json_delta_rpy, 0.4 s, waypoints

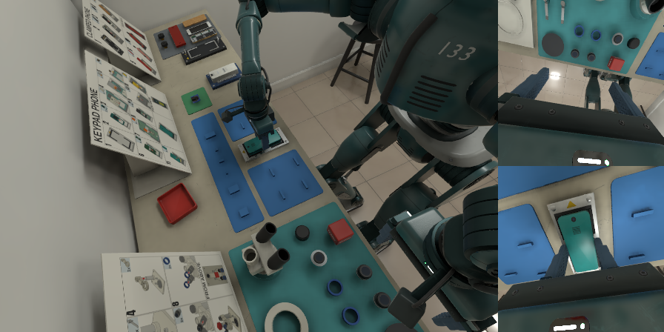R 385 -190 31, 0 0 -100, 2 -100 0, 47. L 330 298 230, 0 0 -100, 0 -100 0, 110. Base. Camera 516 289 665, -8 -54 -84, -92 37 -15

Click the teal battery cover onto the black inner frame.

{"right": {"position": {"x": 0.1, "y": 0.1, "z": -11.7}, "rotation": {"roll": 0.1, "pitch": 0.3, "yaw": 0.0}, "grip": 0.34}, "left": {"position": {"x": 0.6, "y": -0.1, "z": -0.3}}, "base": {"forward": 0.2, "left": 0.1, "turn_left": 0.0}}
